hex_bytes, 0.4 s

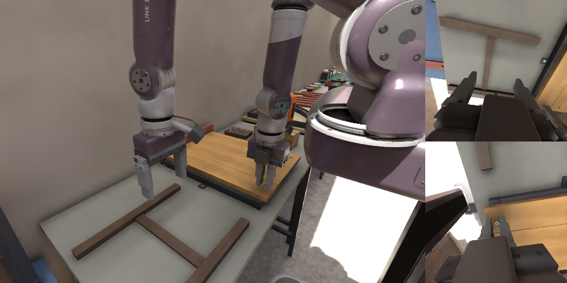R 142 340 478, 1 100 0, -81 1 59, 18. L -106 272 385, 0 100 1, 61 0 79, 84. Base. Camera 406, 0 41 91, 100 1 0

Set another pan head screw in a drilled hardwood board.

7BE830745800800800CFE8008008008008008001C5800800800
